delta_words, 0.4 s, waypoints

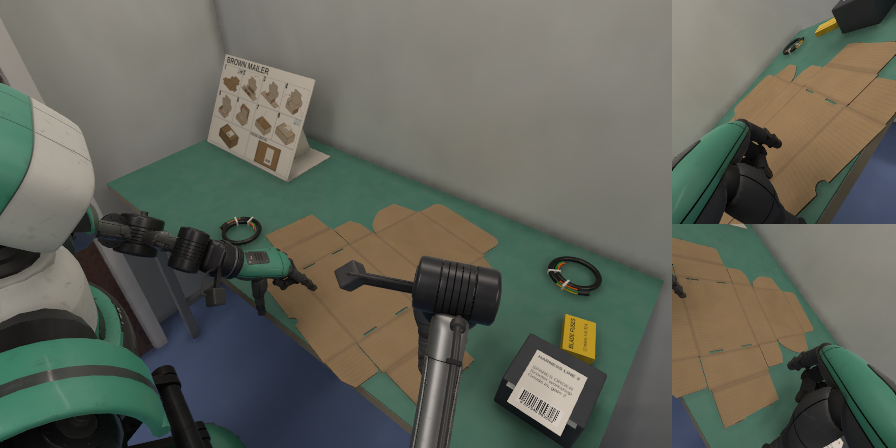R 108 471 343, 0 100 -1, 28 1 96, 72, tips 15 -12 123, 15 106 124, 6 44 74, -10 40 66, -21 39 60. L -125 613 527, 19 98 7, -91 20 -35, 66, tips 15 8 124, 16 -102 125, 6 -44 74, -10 -40 66, -21 -39 59. Base. Camera 668, -3 63 77, 100 5 0

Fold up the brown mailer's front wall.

R left 9 down 48 away 93 ccw 5 close 1t500500500i500500500m500500500r500500500l500500500 L right 1 away 1 tipaway 0 close 26t500482492i500522486m500500500r500500500l499500500 B500500500
